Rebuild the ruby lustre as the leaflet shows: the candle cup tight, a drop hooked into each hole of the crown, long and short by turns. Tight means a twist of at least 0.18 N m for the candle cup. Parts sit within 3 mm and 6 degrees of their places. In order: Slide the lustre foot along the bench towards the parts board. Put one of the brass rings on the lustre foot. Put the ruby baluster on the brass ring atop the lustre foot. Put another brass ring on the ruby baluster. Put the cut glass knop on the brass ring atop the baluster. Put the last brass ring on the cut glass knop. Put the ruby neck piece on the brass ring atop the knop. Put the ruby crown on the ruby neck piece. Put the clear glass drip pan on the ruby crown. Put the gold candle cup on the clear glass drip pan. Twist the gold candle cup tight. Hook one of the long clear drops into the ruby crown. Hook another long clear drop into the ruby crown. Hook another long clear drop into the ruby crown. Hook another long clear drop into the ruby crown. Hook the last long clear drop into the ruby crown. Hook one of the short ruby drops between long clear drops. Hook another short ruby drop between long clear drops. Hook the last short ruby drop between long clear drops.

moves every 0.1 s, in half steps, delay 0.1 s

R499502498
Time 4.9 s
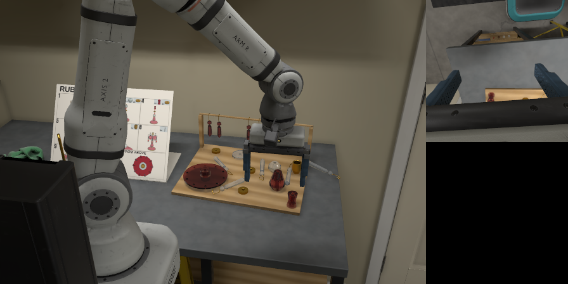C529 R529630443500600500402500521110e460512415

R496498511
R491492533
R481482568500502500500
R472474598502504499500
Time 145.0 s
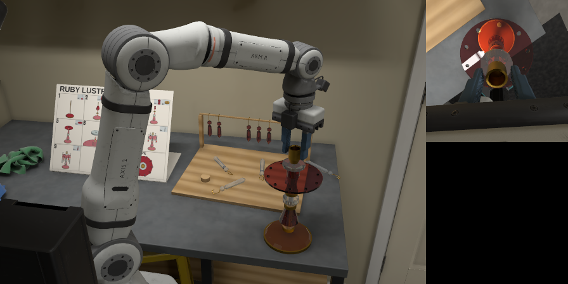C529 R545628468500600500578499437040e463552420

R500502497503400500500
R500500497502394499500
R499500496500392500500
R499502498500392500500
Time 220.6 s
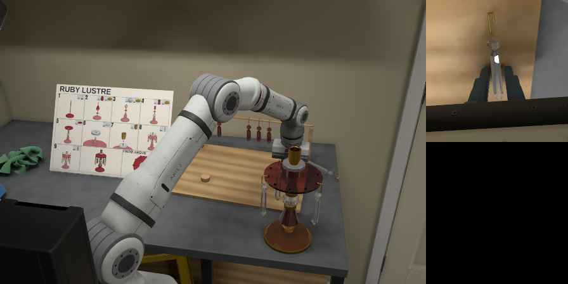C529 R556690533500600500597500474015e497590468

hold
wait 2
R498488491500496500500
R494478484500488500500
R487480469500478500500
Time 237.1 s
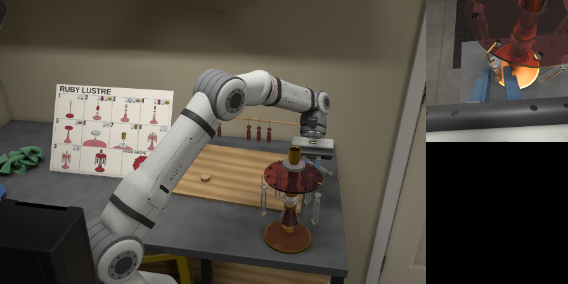C529 R559660478485571431402499520023e500584458

R501494504
R503480519
R507470533502498499500
R514474545506490498500
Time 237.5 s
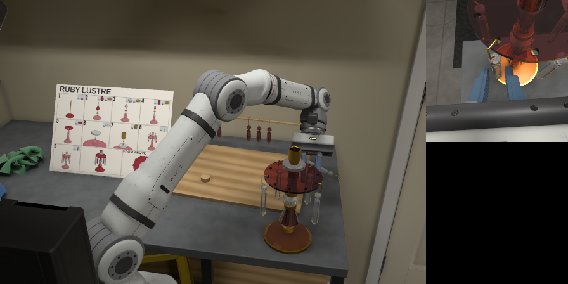C529 R560656483486572432402499520023e500586460

R521490550512482495500
R529512557519472495500
R534528566526464491508
R540538576532456492500
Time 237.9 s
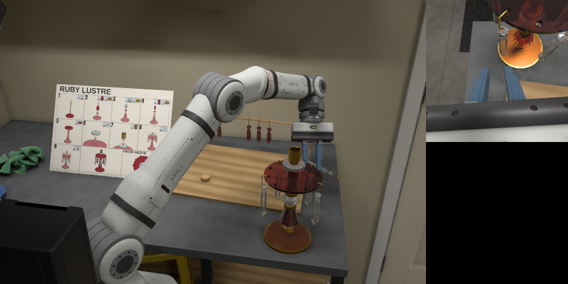C529 R564657493497578438400501505023e499588463

R540540583536452493500
R541542588537450498500
R541542588537448501500
R539540587537448503500
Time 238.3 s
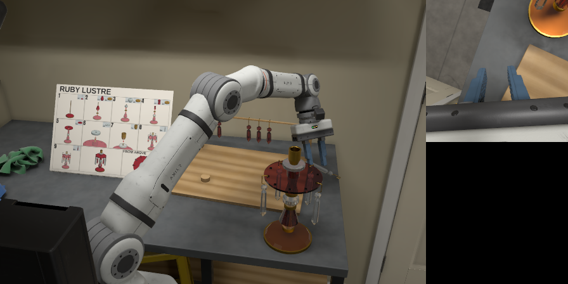C529 R574666513518592465405507469031e498589466

R536538587538448505500
R536538587538448508500
R533538584535448510500
R529536579531450513500
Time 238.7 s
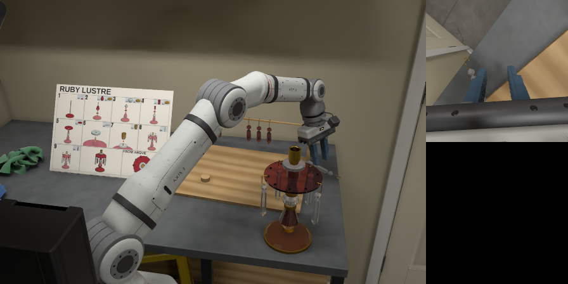C529 R581673532520598495422513439031e503596467

R522532567526458512500
R514524545519468510500
R505516525514480507500
R499506508508490504500
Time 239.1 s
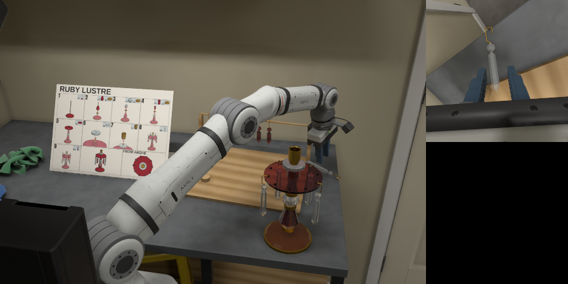C529 R585678543511599512436516425031e508606470

hold
hold
R498502494
hold
hold
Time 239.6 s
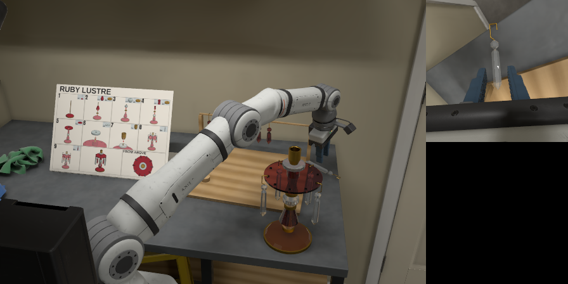C529 R585678544510598514438517424031e509608470

R502522496500502500500
R507540499
R510554500500502500500
R507550499500502500500
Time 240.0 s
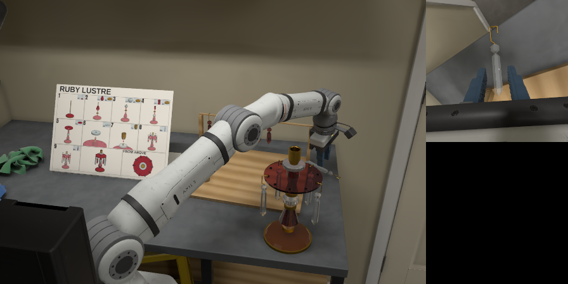C529 R587685544510599514437517424031e511613471

R503542497
R500534497
R496520495
hold
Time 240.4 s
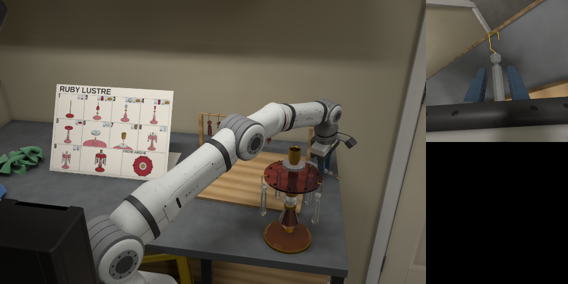C529 R588692545510599513436517425031e512618472

hold
R496500495500500500469
hold
hold
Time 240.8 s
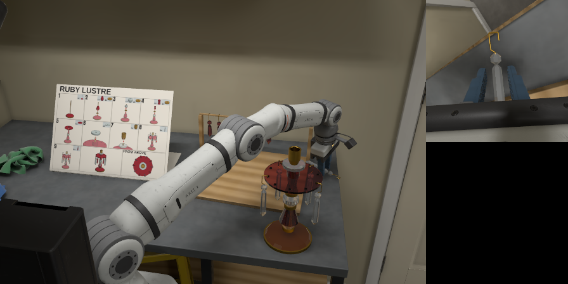C529 R588692545510599513436517425025e513619472

hold
hold
hold
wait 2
R482488491502500499500
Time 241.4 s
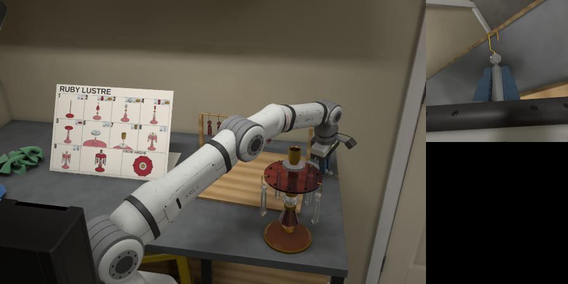C529 R588692545510599513436517425014e513619472

R470474491
R445466491503500500500
R419476490
R386482491496498501500
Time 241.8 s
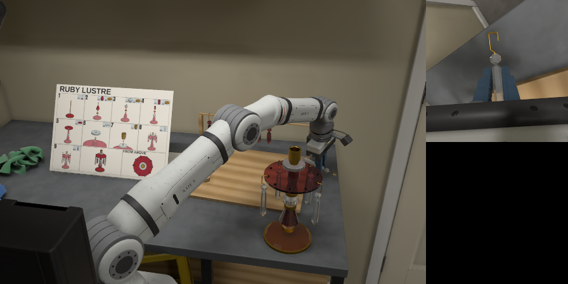C529 R581687544510598515436518425014e506603470

R364484496487496500500
R361492508479492499500
R371500513473492499500
R392504514476492499500
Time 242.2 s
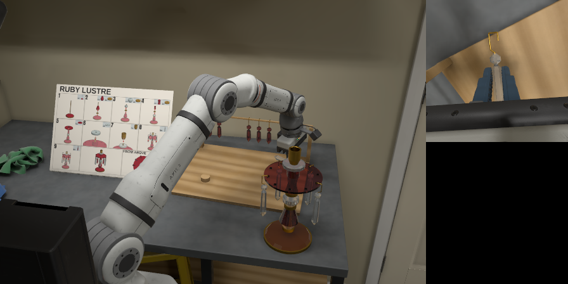C529 R554685545511599505439510421014e491589472

R415508510480492498500
R447520505487496500500
R471530503493498501500
R489524499
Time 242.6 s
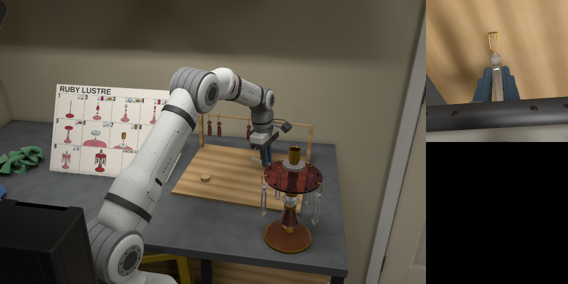C529 R539687547512599493442501418014e485589476

R496510498
hold
hold
R500500497500500500517
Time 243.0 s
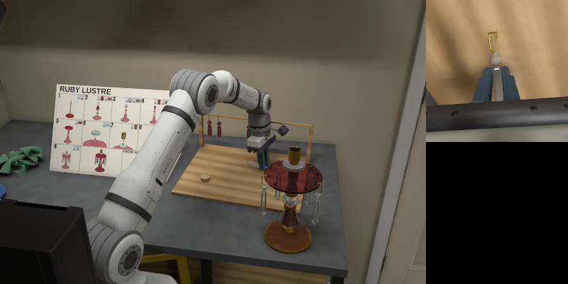C529 R538689547511599492443500418014e485590477

hold
hold
hold
hold
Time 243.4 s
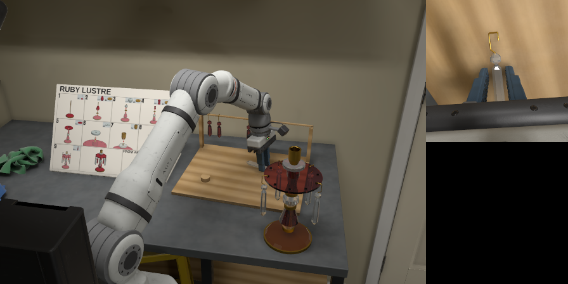C529 R538689547511599492443500418031e485590477

hold
R497498497
R496480498501500502500
R496464498505500506500
R500462497511500514500
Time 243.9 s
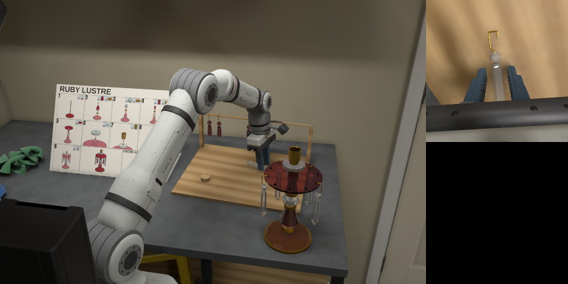C529 R538686548510599493443500418031e484588476

R503474495519500526500
R506486492526500538500
R510494490534500547470
R513498487537498555500
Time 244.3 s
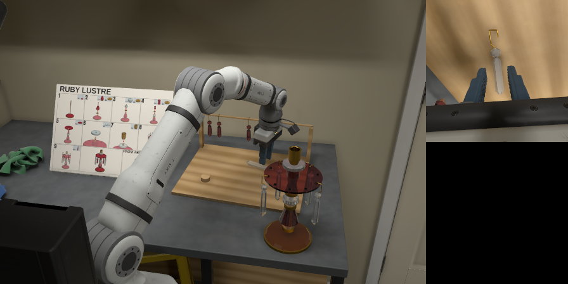C529 R539682547486598511443500418028e491587470

R513496487540498558500
R513494487537500555500
R511492488535500549500
R508494491528500537500
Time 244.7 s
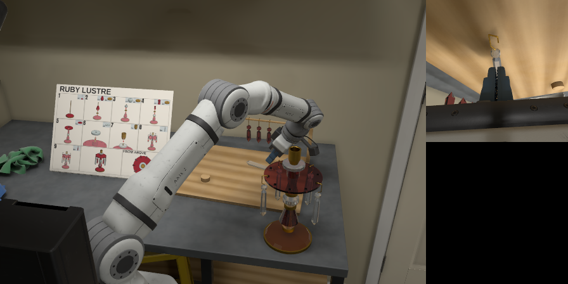C529 R542680545451580534443500418000e505595464

R506496492519500526500
R501498494509500514500
hold
hold
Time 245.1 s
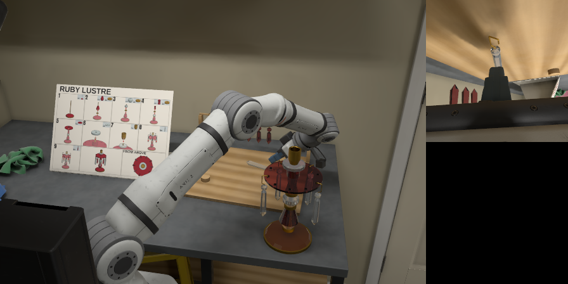C529 R543679544442571541443500418000e509599463

hold
hold
R486506509
R475512520
R467518530500498500500
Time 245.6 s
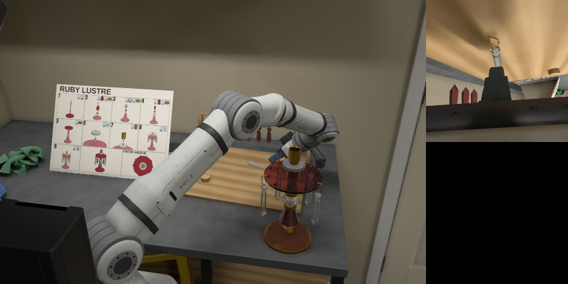C529 R541680546442571541443500418000e508599465

R468520527
R475522520
R485522507
R491516492
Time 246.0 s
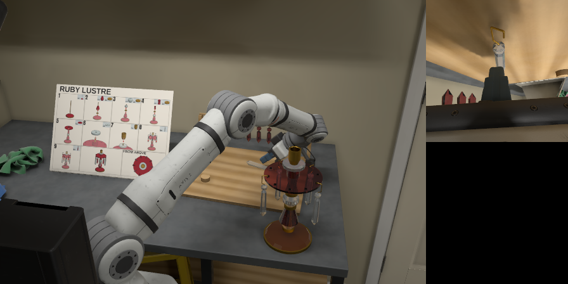C529 R536684551442571540443500418000e506601467

R488508482
R484506477
R482506476
R484506477
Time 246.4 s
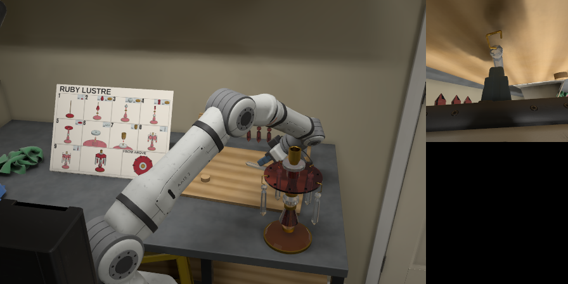C529 R534685549442571540443500418000e506598466

R485504479
R493496485
R500486490
R517482489
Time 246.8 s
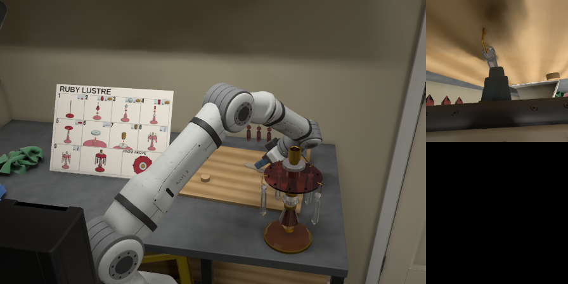C529 R531684545442571540443500418000e504594464

R530486483500500500530
R537492482
R530494486
R518494490
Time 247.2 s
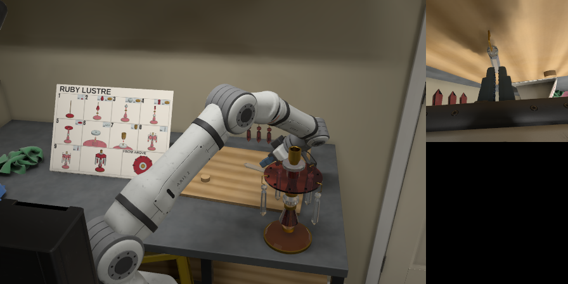C529 R537682543442571540443500418014e507596463

hold
hold
hold
hold
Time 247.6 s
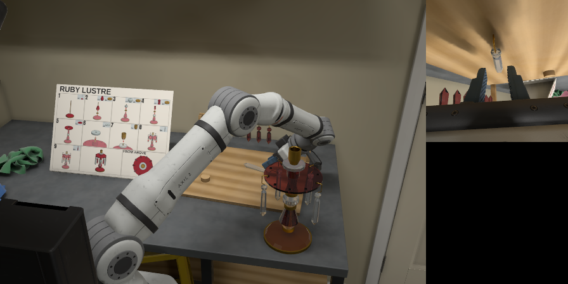C529 R539681542442571540443500418030e507596462

hold
R490512503500498500500
R481522508
R476528512500498500500
R478526511
R481522511
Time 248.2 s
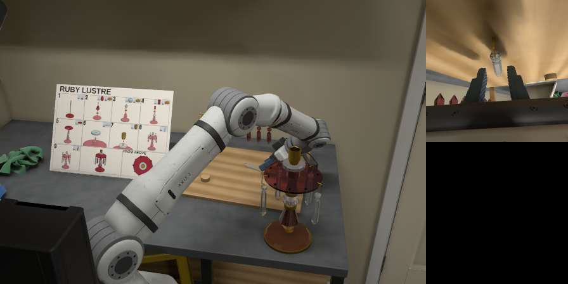C529 R536685544441571539444500417030e507597464

R484518508
R490510503
hold
hold
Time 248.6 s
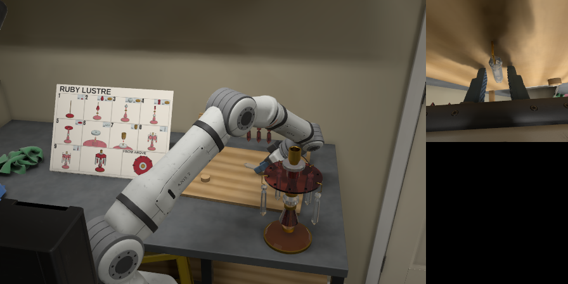C529 R533688546441571539444500417030e506598466

R499502496502500499470
hold
hold
hold
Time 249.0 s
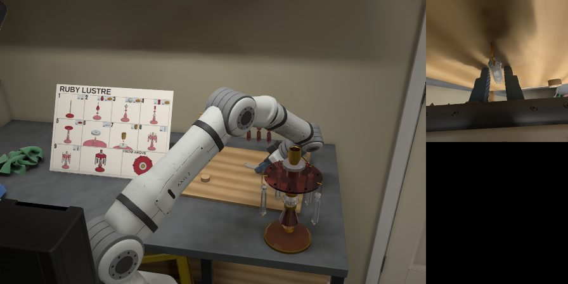C529 R533689546442571540444501417015e506598466

hold
hold
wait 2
R499482496500504500500
R498466494499510498500
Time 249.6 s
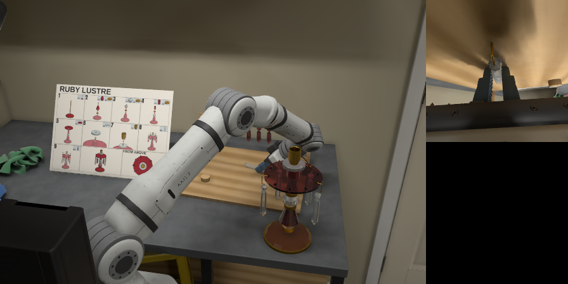C529 R533688546442571540444500417013e506597465

R495454488496522495500
R493452482494536492500
R491442476490548490500
R490432472485556489500
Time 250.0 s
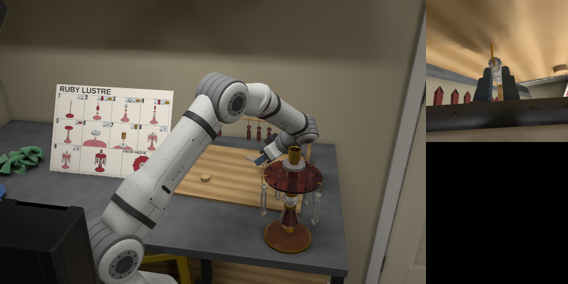C529 R532679544453574547429500429013e501587461

R491428471484560490500
R490428469485560492500
R490430466484560493500
R489430462482560494500
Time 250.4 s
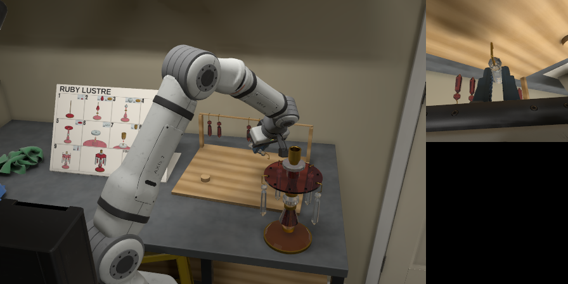C529 R530663537484583553404500470013e481565447

R490432456482560497500
R489436449482560500500
R488440442481560503500
R488444435480560504500
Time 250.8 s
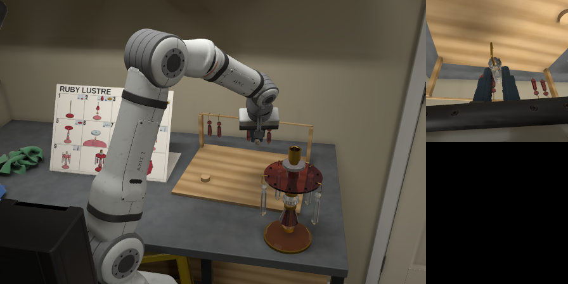C529 R528649528506590543401500513013e466556436

R488448426481558505500
R489452418481558508500
R490458410482556510500
R489462405482556512500
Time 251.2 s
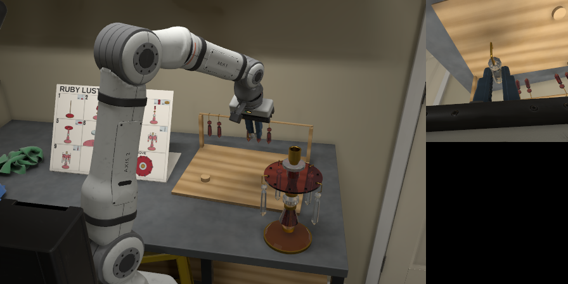C529 R526638512516595527414500551013e456551426

R488468401483554514500
R488470398484552516500
R489472395487552516500
R486472395488552517500
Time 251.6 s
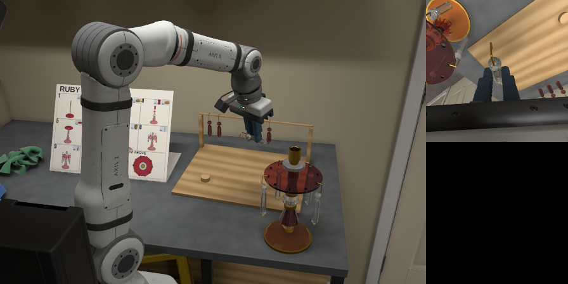C529 R524631492514598511439500579013e450549418

R486472395488552517500
R485472398490552519500
R487474399492554522500
R488478404494556524500
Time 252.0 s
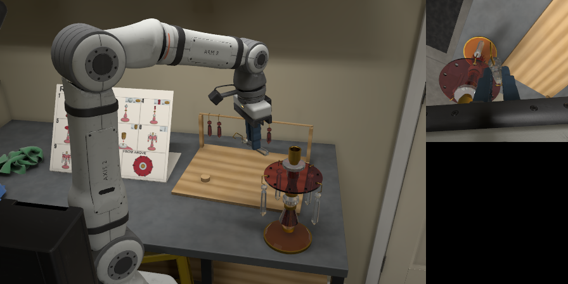C529 R521625472504600502473500596013e444549411

R490486410496558524500
R495494419499560524500
R497504427500562526500
R503514438503564526500
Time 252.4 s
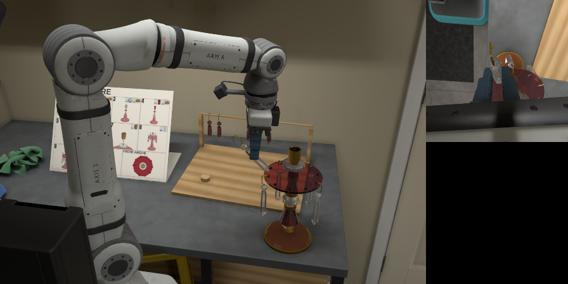C529 R519623456488599502515499599013e442548409

R506524451506566526500
R511532460510566525500
R515540472514566523500
R519548479517566520500
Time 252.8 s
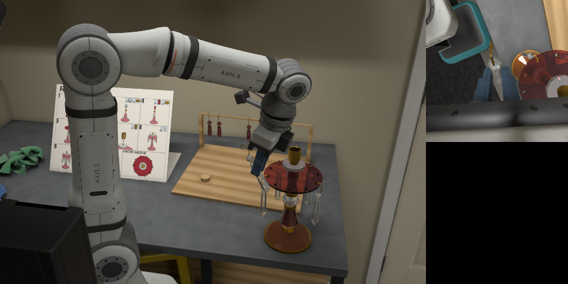C529 R521629448475595518559500581013e448549410

R521550485517564517500
R524552488520564515500
R528552490523566512500
R529552489523566509500
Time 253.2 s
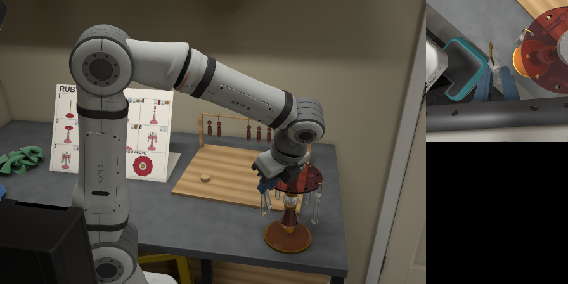C529 R526640446479588542589500545013e453549410

R529550489524564506500
R531550487524564504500
R530550486524564501500
R530548486523560499500
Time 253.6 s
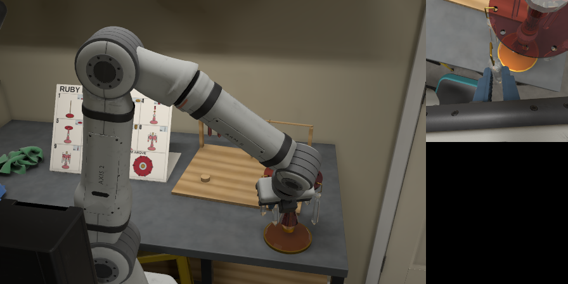C529 R533650444500578562600500500013e456550408

R526538494519548497500
R524530504513536497500
R520518517509522498500
R515510527504512499500
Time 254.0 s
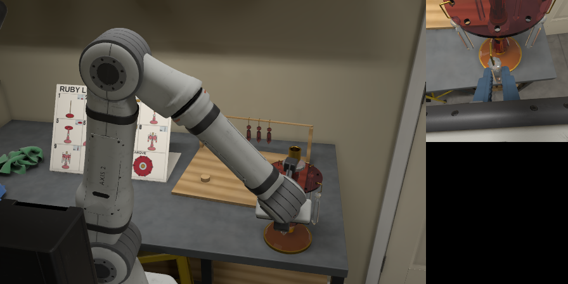C529 R538656445519571567596500473013e458550407

R509504521
hold
R500500497502500499500
hold
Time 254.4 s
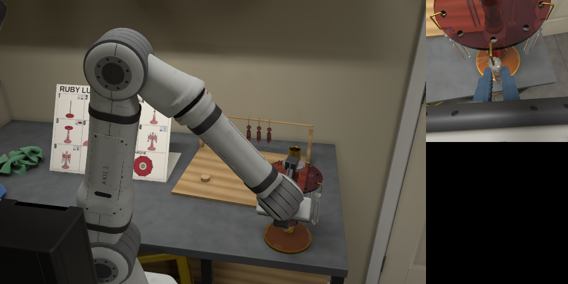C529 R539657448521571567596500471013e459550408

hold
hold
R501500502
R504500505500498503500
R504502507
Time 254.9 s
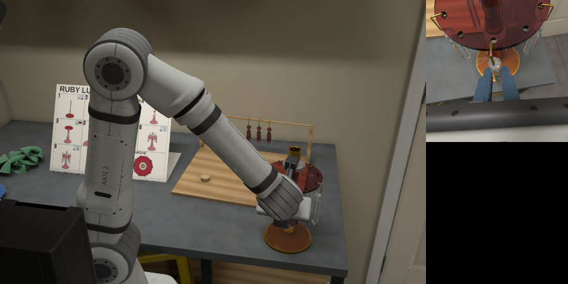C529 R539656449521571568596500471013e459550408

R505502506500498503500
R502500506
R504500505500498500500
R501506502500498500500
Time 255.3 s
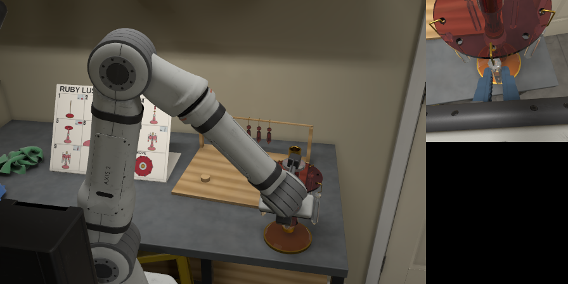C529 R540656451519571567596501472013e460550408

R500510500
R500512497
R500512497
R500514497
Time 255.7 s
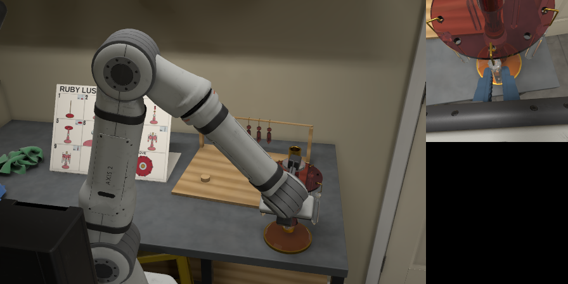C529 R540658451518572568596501473013e462551408

R500514497
R499512496
R499510496
R499500498
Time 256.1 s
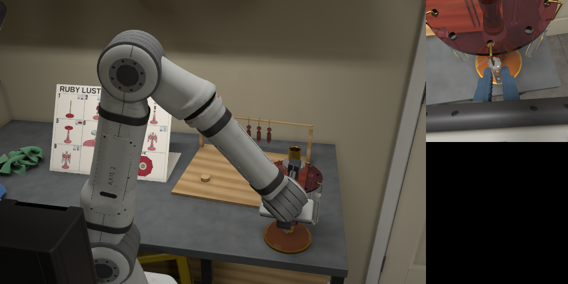C529 R540660451518571568596501473013e464551408

hold
R500502497
hold
hold
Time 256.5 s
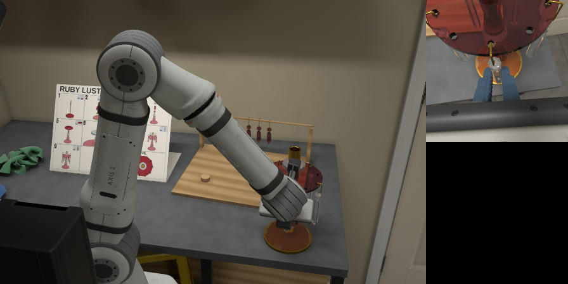C529 R540660451518572568596501473013e464551408

hold
R500502497500500500515
R500502497500500500510
hold
hold
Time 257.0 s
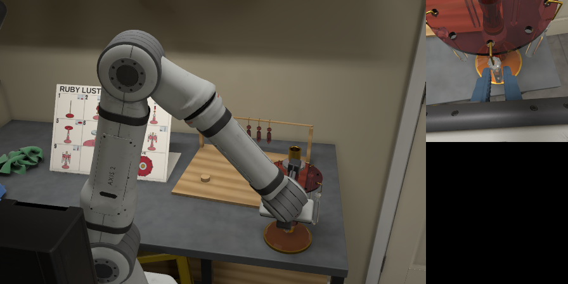C529 R540660451518572567596501473023e464551408

hold
R497490487
R491474471
R479466465496498501500
